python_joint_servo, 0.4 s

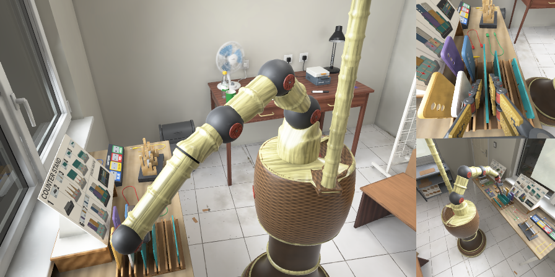R joints -38 42 60 26 -40 79 -47, 635 252 40, 15 -69 -70, -98 -22 1, 17. Torso joints 301. Base. Camera 325 1002 871, 5 -86 -51, -100 -3 -6
arm.servo_j([-0.666, 0.736, 1.040, 0.461, -0.705, 1.376, -0.813])
arm.gripper.move(0.017)
torso.move(0.301)
base.move(0.000, 0.000, 0.000)

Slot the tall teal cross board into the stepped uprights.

arm.servo_j([-0.666, 0.740, 1.034, 0.467, -0.706, 1.373, -0.811])
arm.gripper.move(0.000)
